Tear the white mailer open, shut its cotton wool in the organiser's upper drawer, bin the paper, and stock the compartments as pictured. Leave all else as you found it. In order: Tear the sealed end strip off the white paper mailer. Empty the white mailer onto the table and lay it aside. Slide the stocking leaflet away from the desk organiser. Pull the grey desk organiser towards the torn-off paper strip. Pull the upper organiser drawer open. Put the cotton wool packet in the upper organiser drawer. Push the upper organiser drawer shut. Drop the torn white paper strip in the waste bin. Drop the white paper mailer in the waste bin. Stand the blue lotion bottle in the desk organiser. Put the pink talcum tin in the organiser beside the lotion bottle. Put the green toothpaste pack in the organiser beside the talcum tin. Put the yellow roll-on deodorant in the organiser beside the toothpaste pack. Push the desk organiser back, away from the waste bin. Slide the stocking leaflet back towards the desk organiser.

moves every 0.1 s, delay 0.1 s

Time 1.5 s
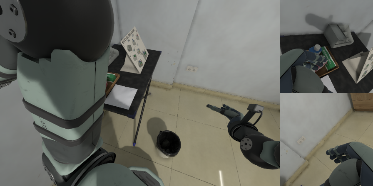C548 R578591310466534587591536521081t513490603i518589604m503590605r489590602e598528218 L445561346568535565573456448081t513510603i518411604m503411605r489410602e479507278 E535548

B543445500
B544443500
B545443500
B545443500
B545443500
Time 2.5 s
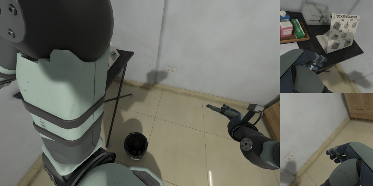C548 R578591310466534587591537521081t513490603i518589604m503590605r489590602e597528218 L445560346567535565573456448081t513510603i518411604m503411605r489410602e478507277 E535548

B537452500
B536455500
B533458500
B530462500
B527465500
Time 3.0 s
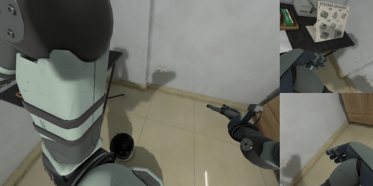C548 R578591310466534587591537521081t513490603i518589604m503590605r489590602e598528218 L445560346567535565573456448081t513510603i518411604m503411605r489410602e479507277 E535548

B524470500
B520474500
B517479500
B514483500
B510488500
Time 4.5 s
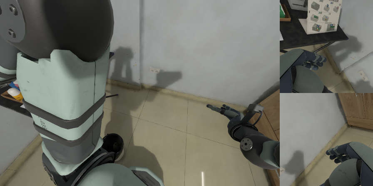C548 R578591310466534587591537521081t513490603i518589604m503590605r489590602e601528218 L445560346567535565573456448081t513510603i518411604m503411605r489410602e482507278 E535548

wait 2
R499500499
R497503499499498500500
R494506500498496499500
R491509500497495498500
R488512500496493498500
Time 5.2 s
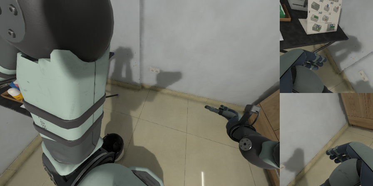C548 R576593310463536585590536524081t513490603i518589604m503590605r489590602e602529219 L445560346568535565573456448081t513510603i518411604m503411605r489410602e482507278 E535548

R486514500496491498500
R484515499495489498500
R481518498495487497500
R477519498496485497500
R475519497496484496500
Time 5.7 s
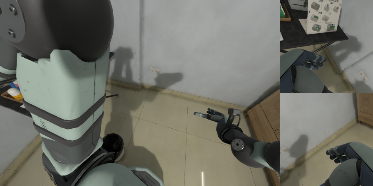C548 R567602310449545573585534539081t513490603i518589604m503590605r489590602e605533221 L445560346568535565573456448081t513510603i518411604m503411605r489410602e482507278 E535548

R474519496496483496500
R472519495497481496500
R470518494499480496500e512524506
R470517493501479496500e512526505
R470515492503478496500
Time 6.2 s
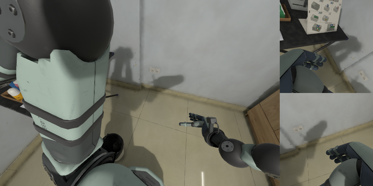C548 R551613307431553549570531565081t513490603i518589604m503590605r489590602e609542226 L445560346568535565573456448081t513510603i518411604m503411605r489410602e482507278 E535548

R470512491505478496500
R471510491508479496500
R472508491510479496500
R474506491512480496500
R477504492514482496500e509530500
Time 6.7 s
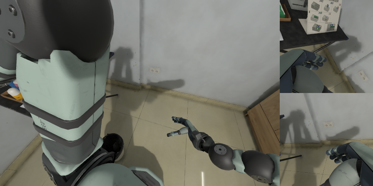C548 R535618301420553527540516590081t513490603i518589604m503590605r489590602e613555228 L445560346568535565573456448081t513510603i518411604m503411605r489410602e482507278 E535548

R480502492516484495500e507532499
R483500493518487495500
R486499494520489494500
R490498496521491494500
R494498497521494493500
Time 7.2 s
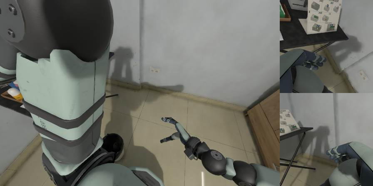C548 R526619298419553523516482597081t513490603i518589604m503590605r489590602e616572228 L445561346568535565573456448081t513510603i518411604m503411605r489410602e482507278 E535548

R497499498521497492500e502530492
R500499498521499491500
R504500499521502491500
R507501500520504490500
R510502500518506489500
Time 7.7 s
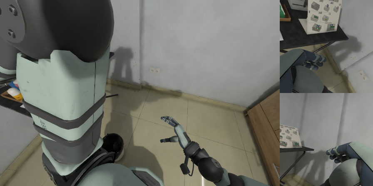C548 R527619298427553543508444583081t513490603i518589604m503590605r489590602e617587225 L445560346568535565573456448081t513510603i518411604m503411605r489410602e482507278 E535548

R511502500516508488500
R513504499515509488500
R514505499513509487500e496521488
R515505499511510487500
R516505498510510488500
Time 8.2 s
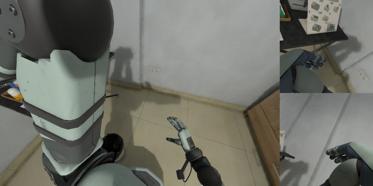C548 R535621299448552567504422563081t513490603i518589604m503590605r489590602e615599220 L445560346568535565573456448081t513510603i518411604m503411605r489410602e482507278 E535548

R516506497508510488500
R515507497507510489500
R513507496505509489500
R512506496504509490500
R511504496503508492500
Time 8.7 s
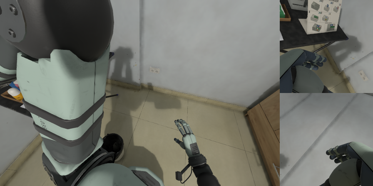C548 R544624299472551582497415552081t513490603i518589604m503590605r489590602e614606215 L445561346568535565573456448081t513510603i518411604m503411605r489410602e482507278 E535548

R509504497503506493500
R508503497502505494500
R506502497501504496500
R503502498500502498500
R501501499500501499500
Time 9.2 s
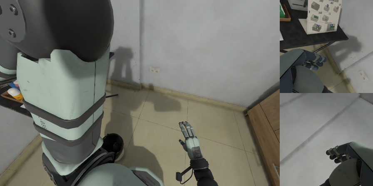C548 R549626297486550585493413550081t513490603i518589604m503590605r489590602e612610212 L445561346568535565573456448081t513510603i518411604m503411605r489410602e482507278 E535548

hold
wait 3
R499499499
R498498499
hold
hold
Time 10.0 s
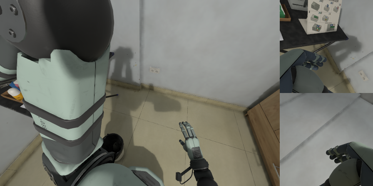C548 R549626297487550586493414550081t513490603i518589604m503590605r489590602e612610212 L445561346568535565573456448081t513510603i518411604m503411605r489410602e482507278 E535548

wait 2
L500502500499501501500
L500506502497503503500
R500500499 L500511504496505506500e498501506
L500516506494506508500e497501507
L501519507493508510500e497502510
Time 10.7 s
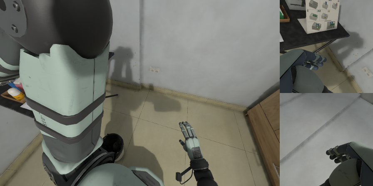C548 R549626297487550585493414550081t513490603i518589604m503590605r489590602e612610212 L445564348568542559573458446081t513510603i518411604m503411605r489410602e482507280 E535548

L502523509491511512500e496502514
L503527510490513513500e495503516
L504530511489516514500e495504518
L505533511489518516500e494506519
L507536512489521516500e494506520
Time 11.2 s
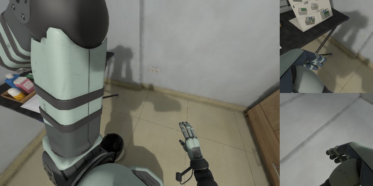C548 R549627297487550585493414550081t513490603i518589604m503590605r489590602e612610212 L447580352566567532567464435081t513510603i518411604m503411605r489410602e479509287 E535548

L509538512489524516500e493507522
L511539513490526516500e493509523
L513540514491528516500e492510523
L517540515492530515500e491511523
L521539516494531513500e491513524
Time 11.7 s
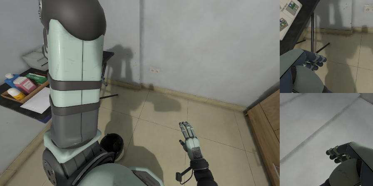C548 R549626297487550585493414550081t513490603i518589604m503590605r489590602e612610212 L453602358547587488540467415081t513510603i518411604m503411605r489410602e474513299 E535548

L524538516495532512500e491514524
L529536517497533510500e490515523
L533533517499534508500e489517523
L537529518501533506500e489518522
L541525519503532504500e488518521
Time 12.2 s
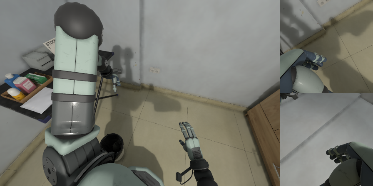C548 R549626297487550585493414550081t513490603i518589604m503590605r489590602e612610212 L467623367513592462489464407081t513510603i518411604m503411605r489410602e469521311 E535548

L543519519504531502500e487519520
L544513519506529500500e487520518
L544506520507526498500e487520517
L543500520508523497500e487519515
L540494519509522497500e488519514
